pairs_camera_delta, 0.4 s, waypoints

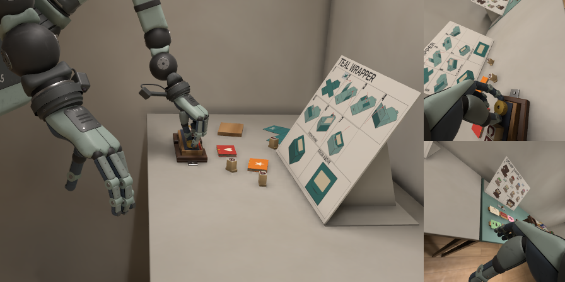R -148 68 686, -5 95 32, 85 20 -48, 81, tips 13 -10 103, 18 89 104, 3 90 105, -11 90 102. L -49 1 1313, -4 95 31, -88 -18 44, 5, tips 0 -27 104, 25 -50 105, 5 -37 59, -8 -35 53. Base. Camera 461, 4 -95 -31

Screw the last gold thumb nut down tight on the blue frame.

R: position x=+0 y=+0 z=+0 | L: position x=+0 y=+0 z=+0 grip=+12 thumb thumb_x=+12 thumb_y=+8 thumb_z=+0 index index_x=-11 index_y=-8 index_z=+0 middle middle_x=+0 middle_y=+0 middle_z=-1 ring ring_x=+0 ring_y=+0 ring_z=+0 | base forward=+0 left=+0 turn_left=+0.0
